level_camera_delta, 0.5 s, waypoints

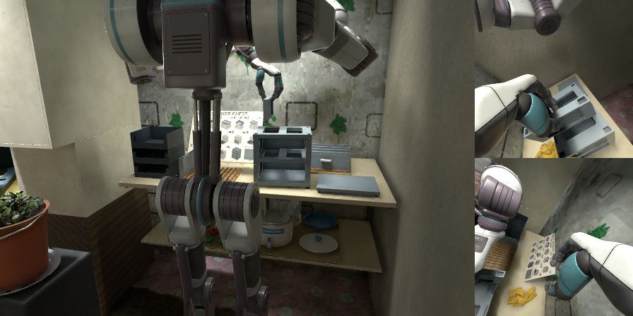R 220 -65 1616, 0 100 0, -84 0 54, 38, tips 22 29 153, 30 87 155, 6 87 154. L 133 123 1429, 0 100 -2, -98 0 19, 15, tips 21 -39 153, 30 -75 154, 6 -76 154. Base. Camera 1253, -1 27 96, 100 3 0

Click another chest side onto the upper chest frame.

R500499500500500500501t500500500i500500500m500499500 L640510460501498499485t502477492i499515494m500508497 B500500500
